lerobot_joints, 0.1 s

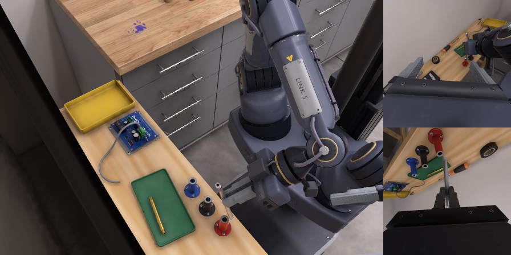R joints -56 36 10 102 -66 80 130, 397 54 158, 70 -32 -64, 54 82 17, 8. L joints 9 -32 -11 120 37 60 84, 330 241 286, 68 -58 -45, -72 -64 -25, 110. Torso joints 441. Camera 651 254 836, -36 -47 -81, -80 60 1
{"right_j1.pos": -56.3, "right_j2.pos": 35.7, "right_j3.pos": 9.8, "right_j4.pos": 101.9, "right_j5.pos": -66.1, "right_j6.pos": 79.7, "right_j7.pos": 130.5, "right_grip.pos": 8, "left_j1.pos": 9.0, "left_j2.pos": -32.2, "left_j3.pos": -11.0, "left_j4.pos": 119.7, "left_j5.pos": 36.7, "left_j6.pos": 60.2, "left_j7.pos": 84.4, "left_grip.pos": 100, "t1.pos": 441.1}

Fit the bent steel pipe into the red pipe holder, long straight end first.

{"right_j1.pos": -59.6, "right_j2.pos": 38.2, "right_j3.pos": 8.9, "right_j4.pos": 104.2, "right_j5.pos": -71.7, "right_j6.pos": 81.4, "right_j7.pos": 130.2, "right_grip.pos": 0, "left_j1.pos": 9.0, "left_j2.pos": -32.2, "left_j3.pos": -11.0, "left_j4.pos": 119.7, "left_j5.pos": 36.7, "left_j6.pos": 60.2, "left_j7.pos": 84.3, "left_grip.pos": 100, "t1.pos": 441.2}
